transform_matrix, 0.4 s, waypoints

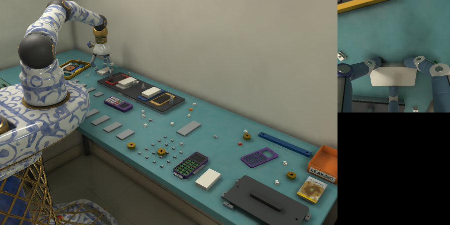R 590 333 816, 0 1 -100, 91 -41 0, 53, tips 0 -34 146, 27 14 146, -34 19 147. Base. Camera -449 -952 1516, 67 54 -51, 63 -77 2
matrix: 0.409 0.913 0.002 0.590 0.913 -0.409 0.005 0.333 0.006 0.000 -1.000 0.816; gripper: 0.053; thumb: 0.000 -0.034 0.146; index: 0.027 0.014 0.146; middle: -0.034 0.019 0.147
base: 0.000 0.000 0.000

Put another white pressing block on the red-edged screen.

matrix: 0.409 0.913 0.002 0.591 0.913 -0.409 0.005 0.333 0.006 0.000 -1.000 0.822; gripper: 0.038; thumb: 0.000 -0.031 0.146; index: 0.022 0.013 0.144; middle: -0.027 0.015 0.145
